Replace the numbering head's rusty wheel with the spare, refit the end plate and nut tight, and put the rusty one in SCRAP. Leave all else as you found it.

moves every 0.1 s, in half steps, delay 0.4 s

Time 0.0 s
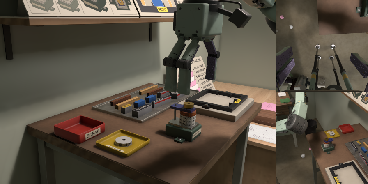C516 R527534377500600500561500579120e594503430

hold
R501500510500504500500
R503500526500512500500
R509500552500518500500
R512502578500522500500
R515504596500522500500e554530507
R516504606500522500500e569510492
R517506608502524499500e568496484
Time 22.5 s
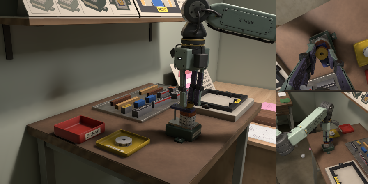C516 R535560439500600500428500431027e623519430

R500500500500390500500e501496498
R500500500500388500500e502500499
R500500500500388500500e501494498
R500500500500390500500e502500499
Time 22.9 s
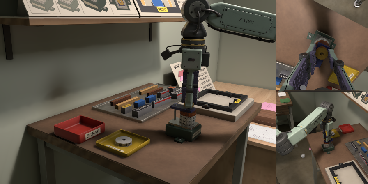C516 R535560439500600500502500400027e623519430

R500500500500388500500e499512504
R500500500500388500500e501506502
R500500500500388500500e500500500
R500500500500390500500e501494498
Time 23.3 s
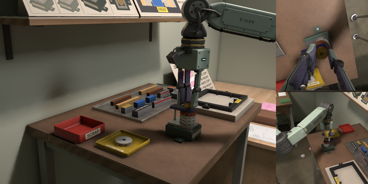C516 R536559439500600500574500433027e623518429

R500500500500388500500e500500500
R500500500500392500500e499496498
R500500500499392498500
R500500500499388498500e493524510
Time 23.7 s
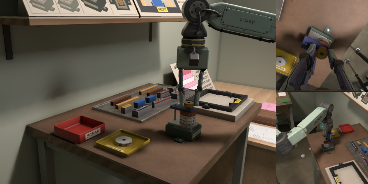C516 R536559440500600501599500510027e623519429

R500500500500396500500
R500500500500436500500
R500500500500476500500
R500500500500496500500
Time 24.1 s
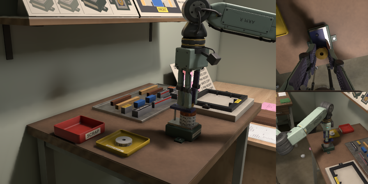C516 R536559440500600500561500579027e622521430

hold
R500500500500500500510
R500500500500500500508
hold
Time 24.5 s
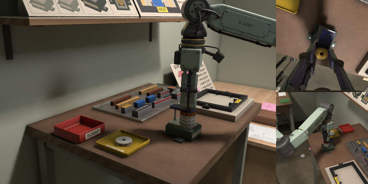C516 R535559440500600500526500597027e622524432

hold
R500500500500508500500
R500500500500546500500
R500500500500588500500
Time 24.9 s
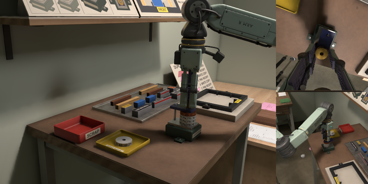C516 R535559440500600500526500597035e622524432

R501500498500606500500
R499500498500612500500e509454481
R500500500500614500500
R501500502500614500500
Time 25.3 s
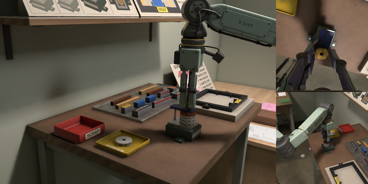C516 R535559440500600500547500588035e622521430

R500500500499612502500e505476488
R502500499501612502500e504486493
R501500498500614500500e501496498
R499500498500612500500e499498498
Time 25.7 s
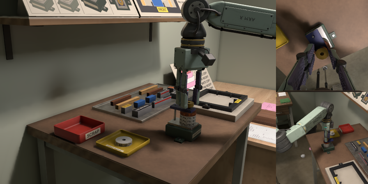C516 R536560440501600500597499525035e624512426

R498500501500610500500e499506502
R500500500500610500500e501496498
R500500500501610502500e502502501
R500498500500612500500e502502501
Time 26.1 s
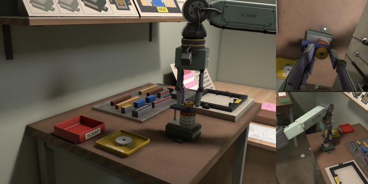C516 R536560439500600500583500444035e624510425

R500500500500614500500e499504502
R500500500500614500500e499496498
R498500501500612500500e500500500
R500500500500612500500e499506502
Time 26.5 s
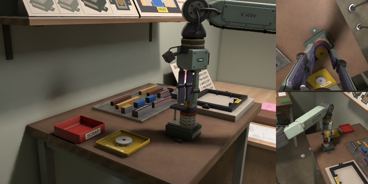C516 R535559439500600500516500401035e624510426

R500500500500612500500e500502500
R500500500500612500500e500498500
R500500500500612500500e499496498
R498500501500610500500e499504502
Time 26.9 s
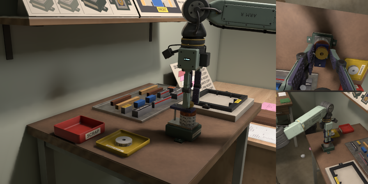C516 R535559439500600500437500422035e624510426

R501500502500612500500e499496498
R501500502500612500500e501502502
R500500500500612500500e500500500
R500500500500610500500e499504502
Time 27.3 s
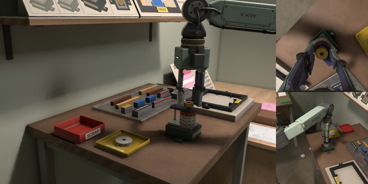C516 R535560439500600500400500495035e624510426

R500500500500604500500
R500500500500590500500e501478489
R500500500500554500500
R500500500500520500500
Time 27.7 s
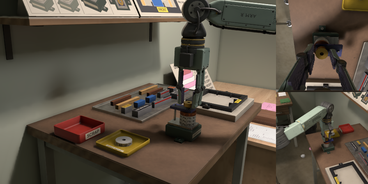C516 R535559440500600500428500570035e624510426

hold
R500500500500500500464
R500500500500498500500
hold
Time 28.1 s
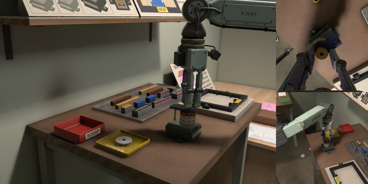C516 R535559440500600500473500596035e624507424

hold
hold
hold
R500500500500492500500
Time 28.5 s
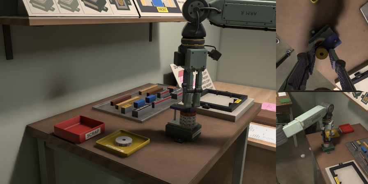C516 R535560440500600500474500596028e624507424

R500500500500454500500
R500500500500414500500
R500500500500394500500
R498500501500390500500e494548523
